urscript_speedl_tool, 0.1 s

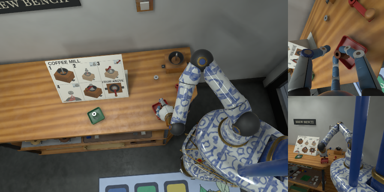R 29 1205 389, -25 70 67, 26 71 -65, 26, tips 0 -25 147, 16 9 148, -17 9 148. Base. Camera 1294, -6 94 35, 100 6 0

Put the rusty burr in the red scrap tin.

speedl(in_tool([0.003, 0.070, 0.065, 0.00, 0.00, 0.00]), a=5)
rq_move(236)
set_thumb([0.000, 0.000, 0.000])
set_index([0.000, 0.000, 0.000])
set_middle([0.000, 0.000, 0.000])
set_base([0.000, 0.000, 0.00])
